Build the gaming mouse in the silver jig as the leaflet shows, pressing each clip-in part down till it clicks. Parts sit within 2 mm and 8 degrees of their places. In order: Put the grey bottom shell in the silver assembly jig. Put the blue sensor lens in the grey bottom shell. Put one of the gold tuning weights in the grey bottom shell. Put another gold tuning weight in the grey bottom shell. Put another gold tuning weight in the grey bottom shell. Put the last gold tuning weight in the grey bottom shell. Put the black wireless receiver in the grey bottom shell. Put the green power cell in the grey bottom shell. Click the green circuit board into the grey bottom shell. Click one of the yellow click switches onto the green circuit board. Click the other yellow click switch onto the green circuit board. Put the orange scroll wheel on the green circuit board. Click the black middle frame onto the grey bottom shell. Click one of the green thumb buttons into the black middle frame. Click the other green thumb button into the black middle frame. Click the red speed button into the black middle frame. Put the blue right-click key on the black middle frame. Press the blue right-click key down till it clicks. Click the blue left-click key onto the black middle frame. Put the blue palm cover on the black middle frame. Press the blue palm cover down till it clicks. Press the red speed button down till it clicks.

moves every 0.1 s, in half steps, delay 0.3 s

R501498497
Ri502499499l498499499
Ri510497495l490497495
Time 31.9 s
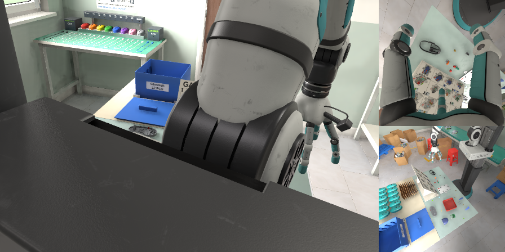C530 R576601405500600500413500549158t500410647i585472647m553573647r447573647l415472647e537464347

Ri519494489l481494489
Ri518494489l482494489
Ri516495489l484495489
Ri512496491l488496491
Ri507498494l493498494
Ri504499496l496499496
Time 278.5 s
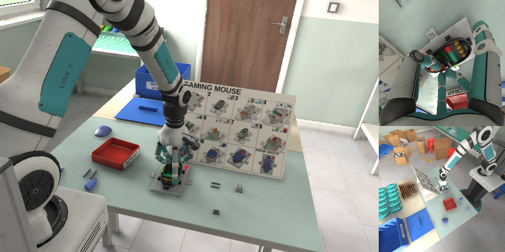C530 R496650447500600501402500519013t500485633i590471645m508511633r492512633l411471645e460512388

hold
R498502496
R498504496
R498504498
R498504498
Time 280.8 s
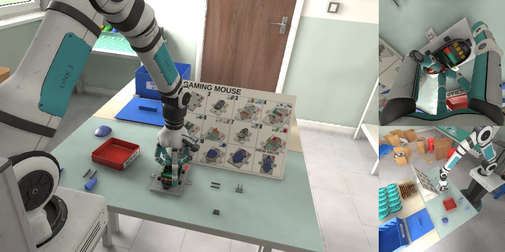C530 R495651446500600501402500519013t500485632i589471645m508511633r492512633l411471645e460512389

R500488498t500496500i508497496m503504500r497503500l492498496
R500492498i513496492r497503499l487496492
R500496498i513496492m502503499l487496492
Ri513496491r499502500l487496491
Ri510497493l489496492
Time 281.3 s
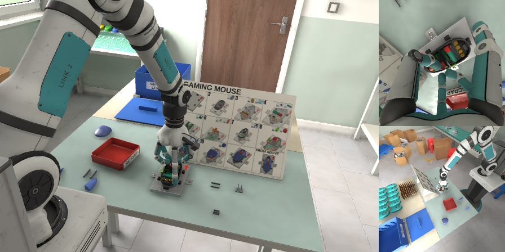C530 R495650446500600501402500519018t500482632i593470643m510514633r490514633l407470644e459511388

Ri508497494l491497493
Ri506498495
Rl497499497
hold
hold
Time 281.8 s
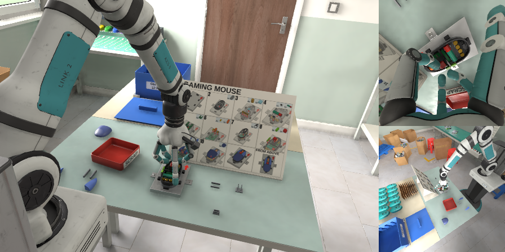C530 R495649446500600501402500519023t500481632i610464632m511516632r489516633l389464631e459511388

Ri501500499
hold
Rl497499497
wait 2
R502490496500518504500t500498500m501501500r499501500
R502484496503538508500
R502486496505552512500
R500492496507560513500
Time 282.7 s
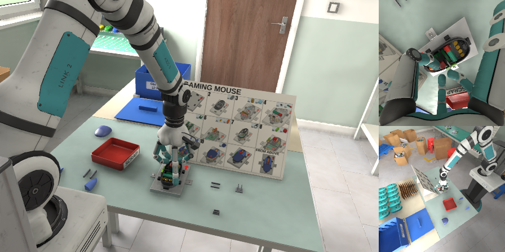C530 R495649446499600501403499524023t500480632i613464629m511516632r489516633l388464630e460511387

R502496498509564513500
R502496496509566513500
R500494496511566511500
R500496496513566509500
R500496496515566507500
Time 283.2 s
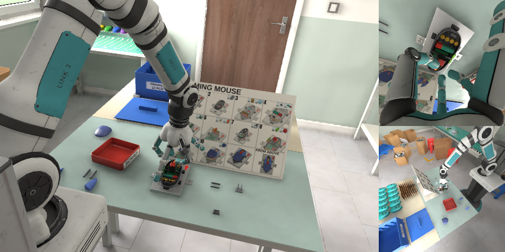C530 R495647446490599511433485572026t500479632i613464629m512517632r488517633l388464630e461509383

R499496494516566505500
R497496494516566503500
R497496494516562503500
R497498490512552501500
R499500484510540499500
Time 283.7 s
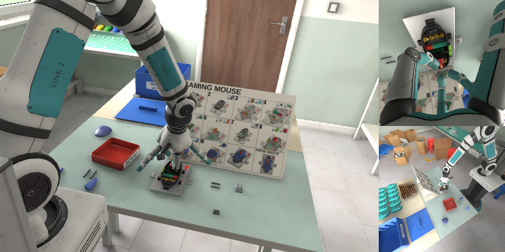C530 R495646446498595530490470595026t500479632i613464629m512517632r488517633l388464630e459506378

R499500488506522497500
hold
R500498500500500500500
R500498500
hold
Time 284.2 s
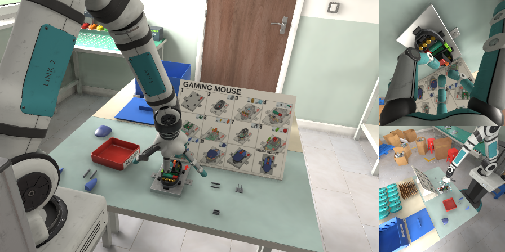C530 R495646444508593536520463591026t500479632i613464629m512517632r488517633l388464630e456504375

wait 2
R500512502
R500526504
R503526506
R503518506
R500512504
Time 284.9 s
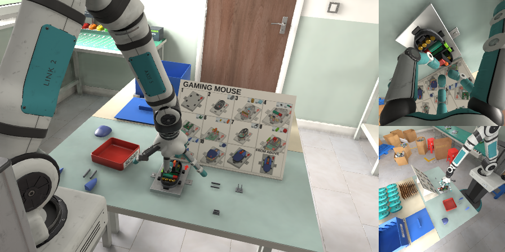C530 R495648444508593536519463591026t500479632i613464629m512517632r488517633l388464630e458505378

R500508502
hold
hold
hold
Rt500503500m498497500r502497500l499500499
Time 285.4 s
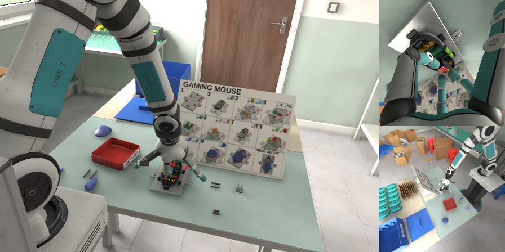C530 R496653446508593536519463591026t500479632i613464629m512517632r488517633l388464630e459507381

Rt500505500m497496500r503496500
Rr503496500
Rt500505500m497496500r503496500
Rt500504500m497496500r503496500
Rt500504500m497496500r503496500
Rt500500499m500499499r501499499
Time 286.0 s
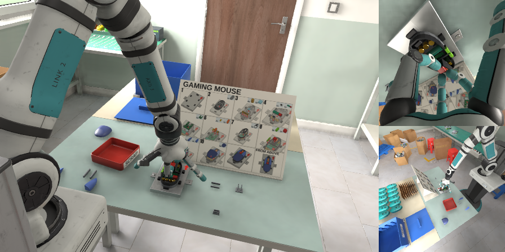C530 R496653446508593536519463591016t500484632i613464629m509513633r491513633l389464631e459507381

Rt500505496i498501502m497496496r503496496l500500499
Rt500510492i494502505m494492492r506492492l503501502
Rt500512491m492489490r508489490l505501504
Ri494502505r508489489l505501504
Ri494502505l504501503
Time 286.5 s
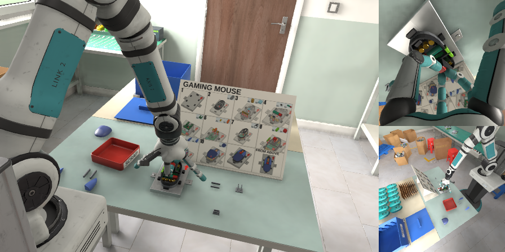C530 R496653446508593536519463591013t500486632i611464631m509512633r492512633l392465633e459507381

Ri494502505l503501502
Ri494502504
Ri494502504
R498498500498500502500i493502504
R498496502492500503500i493502504l497499498
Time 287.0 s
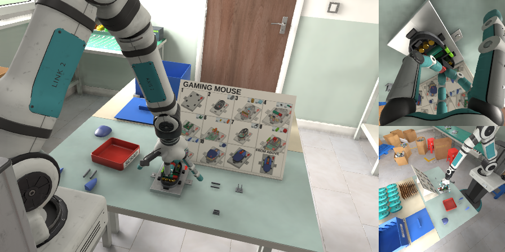C530 R496653446508593536519463591013t500486632i602467638m509512633r492512633l402468641e459507381

R498496502488500503500i493502504l497499498
R498494502486500503500i493502504
R498494502484500503500
R498494502476500504500
R500492502468500507500
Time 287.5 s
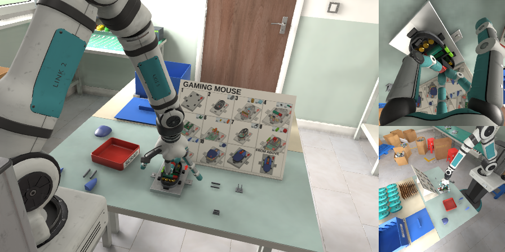C530 R496652446506596529520471594013t500486632i592470644m509512633r491512633l402468641e459508382

R500492504465500507500
R500492504470500505500
R500494500484500503500
hold
R500498498
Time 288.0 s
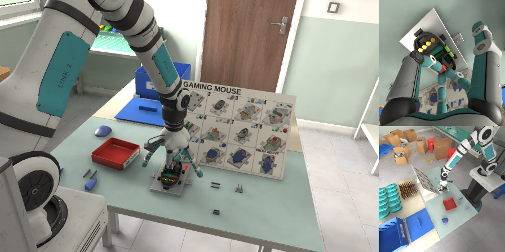C530 R496651447501600502521498598013t500486632i589471645m508512633r491512633l402468641e460512388

hold
hold
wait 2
R500498500492500501500
R502500500484500503500
R502502500480500504500
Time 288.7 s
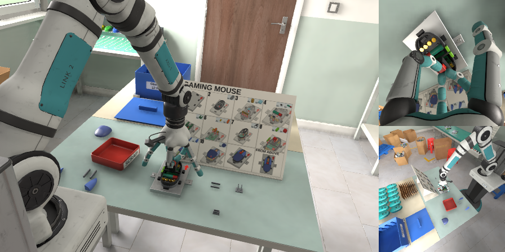C530 R496651447500600500521500598013t500486632i589471645m508512633r491512633l402468641e460512389

R500500502482500504500
R500500500490500503500
R500502496
R499500494
R499500494r509490490
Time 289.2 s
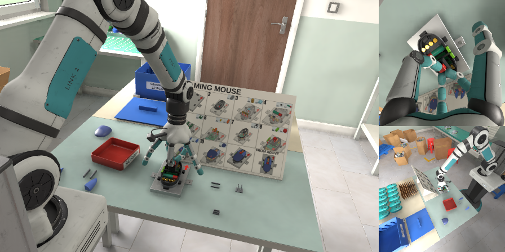C530 R496651447497599486521515597013t500486632i589471645m508512633r491512633l402468641e462516394

R500502496
Rm491490489
R500502498
R500502500
hold
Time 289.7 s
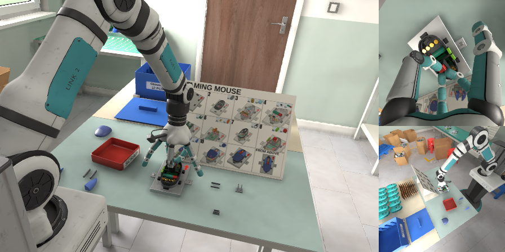C530 R496652446497599486521514597013t500486632i589471645m508512633r491512633l402468641e462517394

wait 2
Rt500506496m495495495r505495495l499500499
Rt500500501m500499500r500499500l499500500
Rt500499500m500501500r500501500
Rm501501500r499501500
Rt500498499m501502500r499502500
